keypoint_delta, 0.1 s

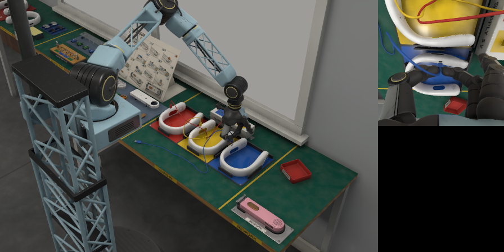R 209 1396 1673, 1 100 -1, 70 0 71, 4, tips 0 -17 158, 30 94 176, 0 11 160, -30 101 174. Base. Camera 1489, 0 62 78, 100 0 0

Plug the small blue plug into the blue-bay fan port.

R505505497497500508491500501t500509495i500500500m500488492r500506496 B500500500
